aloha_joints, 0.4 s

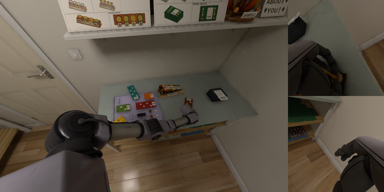R joints -7 17 133 17 -87 5, 410 -300 147, 0 0 -100, 99 15 0, 96, tips 15 -12 123, 26 105 124, 5 106 125, -16 106 122, -40 102 103. L joints 44 -5 34 -1 -42 -5, 699 206 2, 0 0 -100, -99 12 0, 7, tips 15 -30 108, 22 -60 109, 5 -45 64, -12 -42 58, -28 -39 52. Torso joints 557. Base. Head 65 54. Camera 191 67 802, 25 54 -80, 91 -42 0
[0.762, -0.084, 0.601, -0.017, -0.725, -0.079, 0.07, 0.015, -0.030, 0.108, 0.022, -0.060, 0.109, 0.005, -0.045, 0.064, -0.012, -0.042, 0.058, -0.028, -0.039, 0.052, -0.124, 0.298, 2.326, 0.299, -1.522, 0.081, 1.00, 0.015, -0.012, 0.123, 0.026, 0.105, 0.124, 0.005, 0.106, 0.125, -0.016, 0.106, 0.122, -0.040, 0.102, 0.103, 0.557, 0.000, 0.000, 0.000, 1.138, 0.934]

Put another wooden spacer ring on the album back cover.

[0.762, -0.084, 0.602, -0.017, -0.725, -0.078, 0.08, 0.015, -0.029, 0.108, 0.022, -0.061, 0.109, 0.005, -0.045, 0.064, -0.011, -0.041, 0.058, -0.027, -0.039, 0.053, -0.124, 0.298, 2.326, 0.299, -1.522, 0.081, 1.00, 0.015, -0.012, 0.123, 0.026, 0.105, 0.124, 0.005, 0.106, 0.125, -0.016, 0.106, 0.122, -0.040, 0.102, 0.103, 0.557, 0.000, 0.000, 0.000, 1.138, 0.934]
